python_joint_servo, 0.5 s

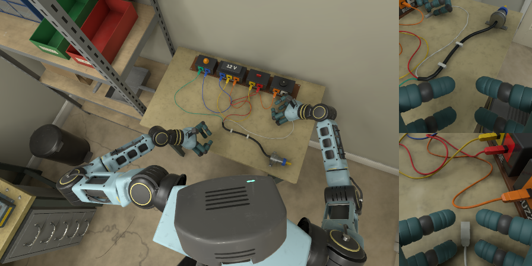R joints 33 19 -34 74 75 -66 28, 554 -34 14, 16 75 -64, 98 -21 0, 18, tips 19 -17 109, 19 17 109, -19 17 109, -19 -17 109. L joints -60 64 25 140 97 -34 33, 318 171 83, 35 -74 -57, -90 -43 0, 18, tips 19 17 109, 19 -17 109, -19 -17 109, -19 17 109. Torso joints 680. Base. Camera 94 19 983, 25 22 -94, 34 -93 -13
right.servo_j([0.576, 0.339, -0.591, 1.288, 1.311, -1.146, 0.488])
right.gripper.move(0.018)
right.move_thumb(0.019, -0.017, 0.109)
right.move_index(0.019, 0.017, 0.109)
right.move_middle(-0.019, 0.017, 0.109)
right.move_ring(-0.019, -0.017, 0.109)
left.servo_j([-1.050, 1.116, 0.435, 2.448, 1.688, -0.600, 0.581])
left.gripper.move(0.018)
left.move_thumb(0.019, 0.017, 0.109)
left.move_index(0.019, -0.017, 0.109)
left.move_middle(-0.019, -0.017, 0.109)
left.move_ring(-0.019, 0.017, 0.109)
torso.move(0.680)
base.move(0.000, 0.000, 0.000)

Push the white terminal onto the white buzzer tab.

right.servo_j([0.576, 0.337, -0.591, 1.281, 1.311, -1.143, 0.482])
right.gripper.move(0.008)
right.move_thumb(0.019, -0.012, 0.109)
right.move_index(0.019, 0.012, 0.109)
right.move_middle(-0.019, 0.012, 0.109)
right.move_ring(-0.019, -0.012, 0.109)
left.servo_j([-1.049, 1.118, 0.434, 2.448, 1.688, -0.599, 0.582])
left.move_middle(-0.019, -0.016, 0.109)
